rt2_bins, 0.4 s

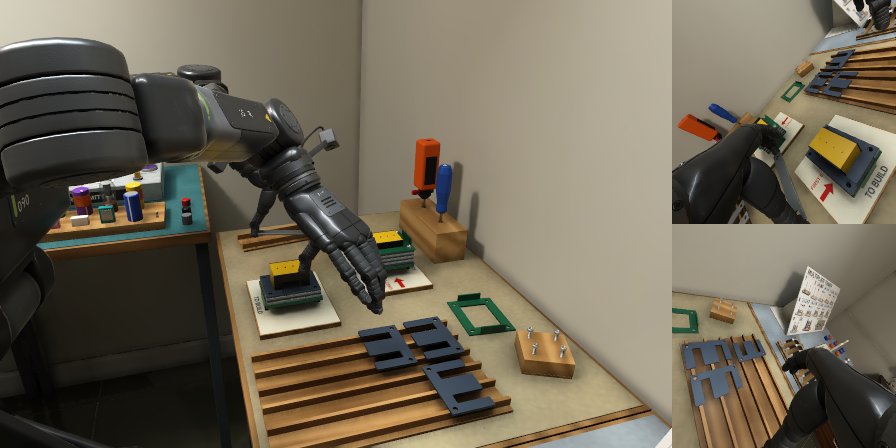R 533 -185 167, 3 -4 -100, 71 -70 5, 96, tips 16 -24 117, 21 94 125, 4 98 125, -13 117 116, -28 112 97. L 469 103 109, 7 -1 -100, -98 21 -7, 96, tips 16 21 118, 21 -113 120, 4 -86 125, -13 -114 118, -28 -111 98. Base. Camera 455 -765 529, 10 90 -42, 99 -11 0

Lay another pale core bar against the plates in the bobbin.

0 128 127 128 128 128 128 0 128 128 128 128 128 128 128 128 128 128 128 128 128 128 128 129 98 118 128 128 175 15 128 128 128 128 128 128 128 128 128 128 128 128 128 128 128 128 128 128
